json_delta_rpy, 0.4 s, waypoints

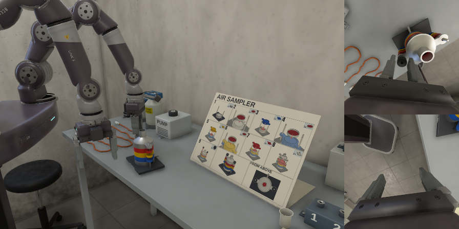R 332 -67 148, 0 0 -100, 89 46 0, 92. L 424 211 132, -1 -1 -100, -19 -98 1, 34. Base. Camera 556 -794 523, 1 95 -31, 100 -2 -3

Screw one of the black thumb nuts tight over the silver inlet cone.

{"right": {"position": {"x": 0.5, "y": 0.4, "z": -0.1}, "rotation": {"roll": -0.1, "pitch": 0.0, "yaw": 0.0}}, "left": {"position": {"x": -0.1, "y": -0.1, "z": -0.2}, "rotation": {"roll": 0.1, "pitch": -0.2, "yaw": -8.1}, "grip": 0.21}, "base": {"forward": 0.3, "left": 0.2, "turn_left": 0.0}}
